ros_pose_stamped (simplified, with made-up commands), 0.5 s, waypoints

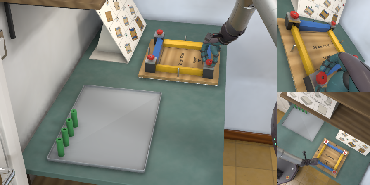R 355 -480 896, 0 0 -100, 60 -80 0, 38, tips 15 20 124, 24 73 125, 6 73 125, -10 40 66, -22 39 60. Base. Camera 401 1027 1755, 14 -81 -57, -99 -17 0
pose: {position: {x: 0.3547, y: -0.4798, z: 0.8957}, orientation: {x: -0.949, y: -0.315, z: 0.000, w: 0.002}}
gripper: {position: 0.0377}
thumb: {thumb_x: 0.0147, thumb_y: 0.0204, thumb_z: 0.1244}
index: {index_x: 0.0240, index_y: 0.0730, index_z: 0.1254}
middle: {middle_x: 0.0061, middle_y: 0.0732, middle_z: 0.1250}
ring: {ring_x: -0.0098, ring_y: 0.0404, ring_z: 0.0659}
little: {little_x: -0.0217, little_y: 0.0387, little_z: 0.0600}
base: {forward: 0.0000, left: 0.0000, turn_left: 0.000}

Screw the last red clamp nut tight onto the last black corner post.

pose: {position: {x: 0.3549, y: -0.4818, z: 0.8963}, orientation: {x: -0.652, y: -0.758, z: 0.000, w: -0.001}}
gripper: {position: 0.0375}
thumb: {thumb_x: 0.0146, thumb_y: 0.0206, thumb_z: 0.1244}
middle: {middle_x: 0.0060, middle_y: 0.0736, middle_z: 0.1249}
ring: {ring_x: -0.0099, ring_y: 0.0404, ring_z: 0.0653}
little: {little_x: -0.0213, little_y: 0.0386, little_z: 0.0594}
base: {forward: 0.0000, left: -0.0001, turn_left: 0.000}
